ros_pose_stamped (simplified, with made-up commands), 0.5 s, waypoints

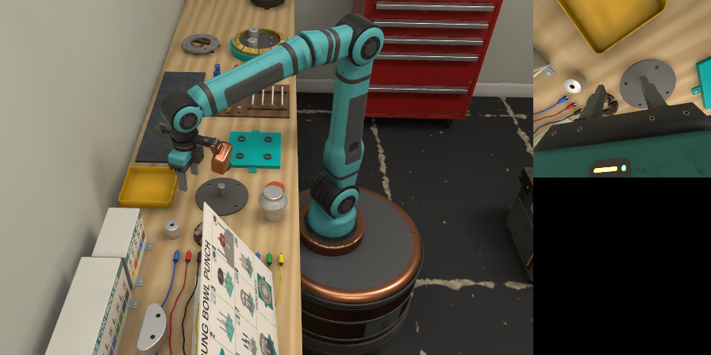R 416 405 100, 1 -1 -100, -4 -100 1, 60. Camera -95 1352 1061, 22 -71 -67, -95 -30 1
pose: {position: {x: 0.4158, y: 0.4046, z: 0.0999}, orientation: {x: 1.000, y: -0.022, z: 0.004, w: 0.004}}
gripper: {position: 0.0597}

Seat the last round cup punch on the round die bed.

pose: {position: {x: 0.4197, y: 0.5249, z: 0.0669}, orientation: {x: 1.000, y: 0.004, z: 0.001, w: 0.001}}
